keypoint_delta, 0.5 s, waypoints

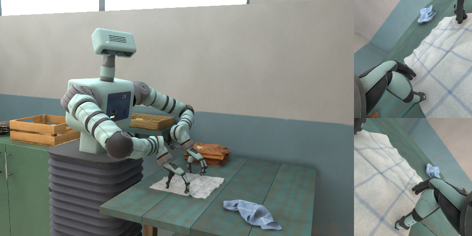R 16 512 1307, 2 100 -1, 89 -2 -46, 78, tips 13 -9 103, 18 83 105, 3 82 105. L 104 502 1493, 1 100 -1, -89 2 46, 45, tips 13 -10 104, 18 -67 106, 3 -68 105. Base. Camera 1324, 0 16 99, 100 -3 0

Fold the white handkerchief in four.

R504502498510502495501498499t500504502i500499500m500498500 L500497500504499497496499501t500500500i500500500m500500500 B500500500
